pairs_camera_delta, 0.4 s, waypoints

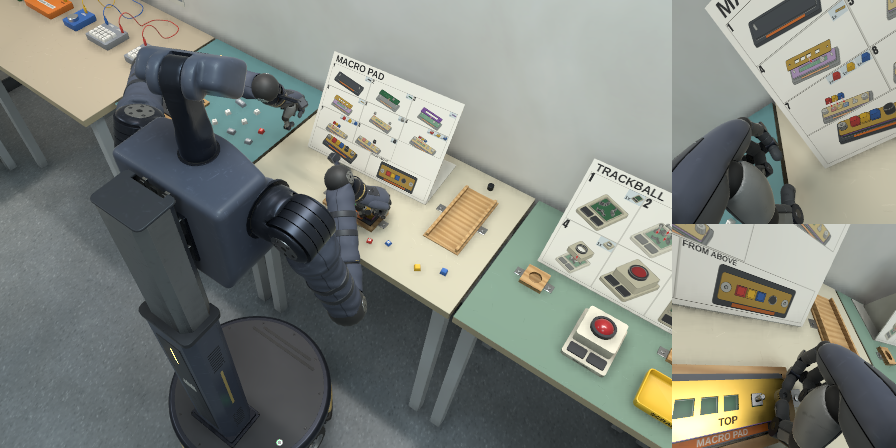R 104 -26 1572, 1 62 78, 95 -25 19, 4, tips 18 34 106, 19 60 108, 7 44 63, -10 41 57, -22 41 52. L -120 -301 1673, 1 62 79, -47 70 -54, 17, tips 17 -24 106, 17 -70 108, 6 -43 74, -10 -40 66, -21 -39 59. Base. Camera 1236, -1 -62 -78

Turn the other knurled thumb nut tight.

R: position x=+2 y=-2 z=+2 rotation rx=-0.5 ry=-21.1 rz=-26.0 grip=+5 thumb thumb_x=-1 thumb_y=-3 thumb_z=+1 index index_x=-1 index_y=+3 index_z=+0 middle middle_x=+0 middle_y=+0 middle_z=+1 ring ring_x=+0 ring_y=+0 ring_z=+0 little little_x=+0 little_y=+0 little_z=+1 | L: position x=+0 y=+0 z=+0 thumb thumb_x=+0 thumb_y=+0 thumb_z=+0 index index_x=+0 index_y=-1 index_z=+0 middle middle_x=+0 middle_y=+0 middle_z=+0 ring ring_x=+0 ring_y=+0 ring_z=+0 little little_x=+0 little_y=+0 little_z=+0 | base forward=+0 left=+0 turn_left=+0.0
